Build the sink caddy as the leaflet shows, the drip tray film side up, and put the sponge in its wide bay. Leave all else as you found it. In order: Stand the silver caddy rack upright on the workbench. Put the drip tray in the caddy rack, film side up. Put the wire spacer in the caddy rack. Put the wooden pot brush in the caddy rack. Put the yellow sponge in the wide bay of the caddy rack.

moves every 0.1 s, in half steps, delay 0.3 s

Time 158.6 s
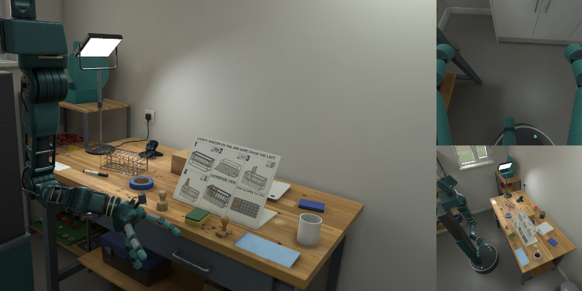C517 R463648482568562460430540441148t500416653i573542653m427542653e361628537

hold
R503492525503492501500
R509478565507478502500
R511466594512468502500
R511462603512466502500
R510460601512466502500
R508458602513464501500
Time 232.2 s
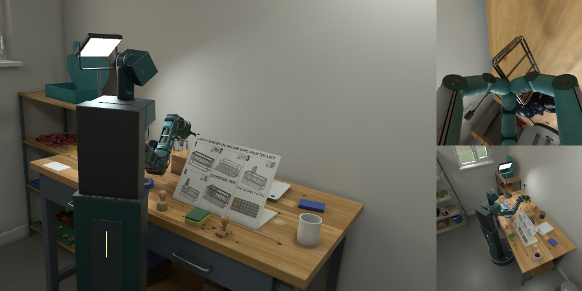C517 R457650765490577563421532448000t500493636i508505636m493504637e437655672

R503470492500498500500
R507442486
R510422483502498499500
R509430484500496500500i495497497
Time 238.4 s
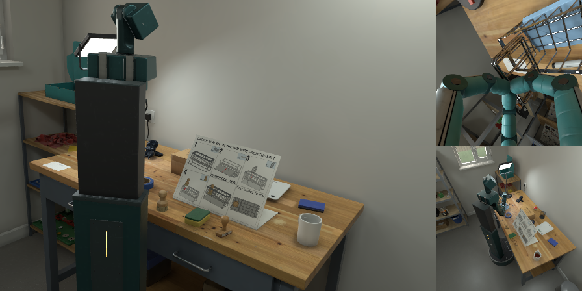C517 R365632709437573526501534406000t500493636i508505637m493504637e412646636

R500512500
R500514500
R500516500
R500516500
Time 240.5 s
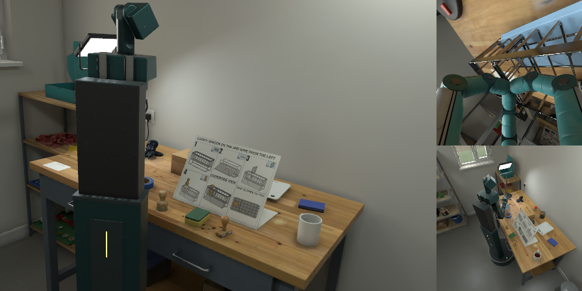C517 R364651710437573526500533406000t500493636i508505637m493504637e415650624

Rt500495500i502501499m497502499
Rt500492500i505503500m494504500
hold
Rm495503500
Rm498501500
hold
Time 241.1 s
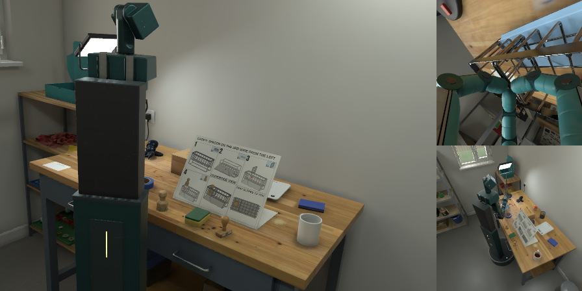C517 R364651710437573526500533406009t500487636i511506636m490506636e415650624

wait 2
R511482496
R522464491
R528446489
R524436490
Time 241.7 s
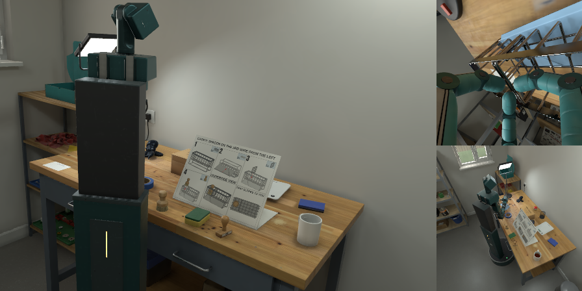C517 R365651710437573526500533406014t500485636i513508637m487508636e415650624

R520422492
R517420493
R511446496
hold
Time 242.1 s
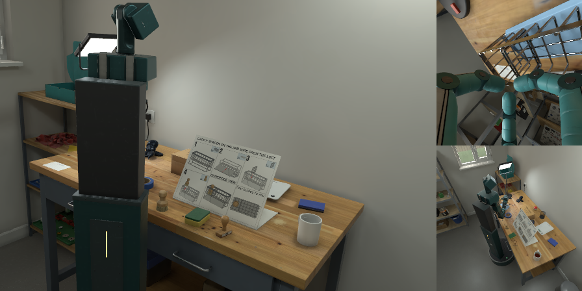C517 R369641708437573526499533406014t500485636i513508637m487508636e415649628

hold
hold
hold
hold
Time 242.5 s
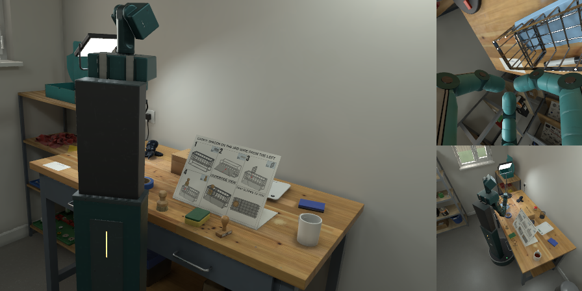C517 R372630707437573526500533406014t500485636i513508637m487508636e415646635

Rt500492507i507504507m493504507
Rt500475516i525514517m475514517
R500498500t500450517i545526517m455526517
Rt500446509i546527509m454527509
Rt500457500i536521499m463521499
hold
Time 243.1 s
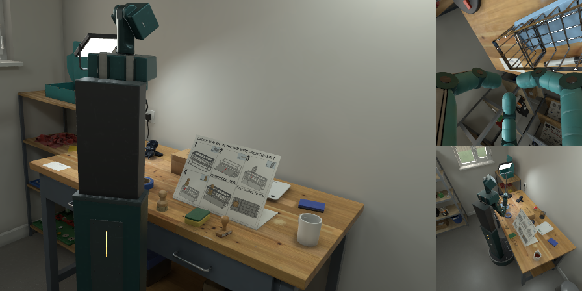C517 R372631707437573526500533406023t500480641i517510641m483510641e415646635

Ri509505498m491505498
hold
Rt500499500
hold
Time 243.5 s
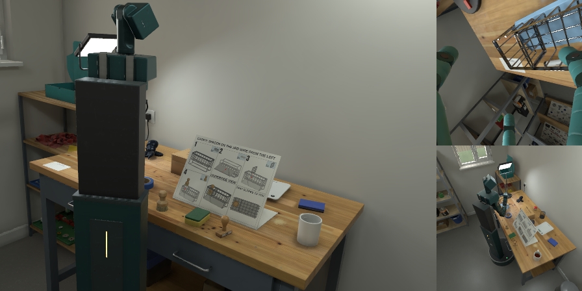C517 R372630707437573526500533406146t500418653i570540653m430540653e415646635

hold
B498500496
B494500489
B489500481
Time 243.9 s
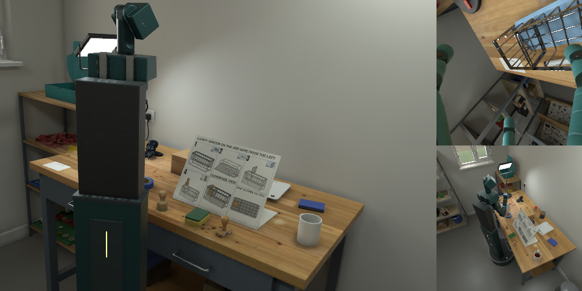C517 R372630707437573526500533406148t500415652i573542653m427542653e415646635

B485500473
B481501466
R501500497 B477501458
R502500499500502500500 B473501452
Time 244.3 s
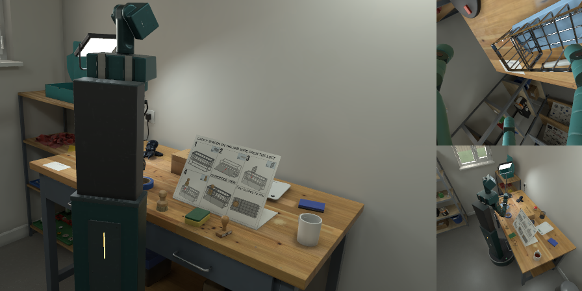C517 R376631706438573528496533406148t500415653i573542653m427542653e416646633

R502500499 B469501447
B466502440
B463502434
B460503429
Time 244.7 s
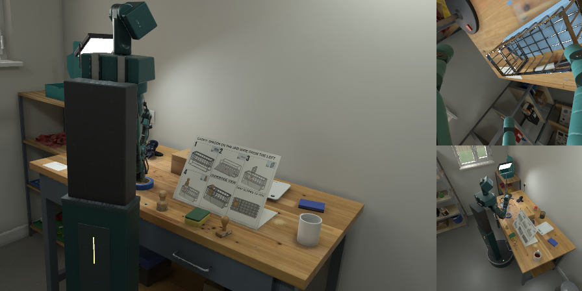C517 R390630700442573536484533407148t500415653i573542653m427542653e420646624

B458503426
R500500500 B456503421
B454504419
B452504416
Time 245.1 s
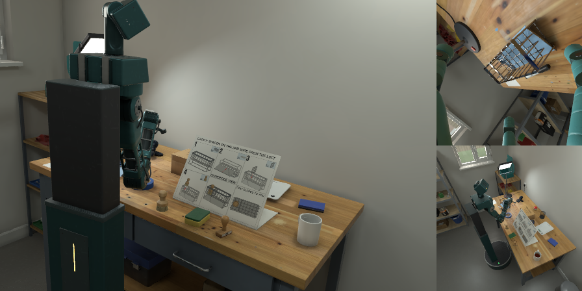C517 R411630688450573546467533412148t500415653i573542653m427542653e425646608

B450504414
B450504413
B450504411
B450505411
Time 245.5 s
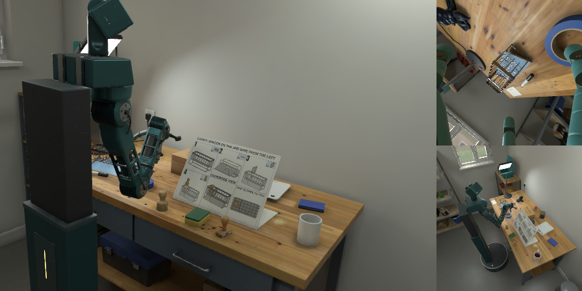C517 R432631668462573557447533422148t500415653i573542653m427542653e428646588

R500500500 B450505411
B450504413
B452504417
B453504418
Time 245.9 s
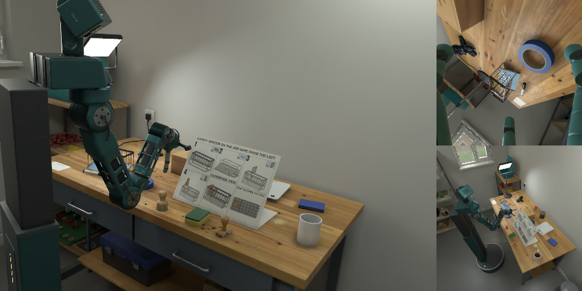C517 R449630642478573565429533438148t500415653i573542653m427542653e424646565

R499500503 B455504420
B457504426
B460503430
B463503436
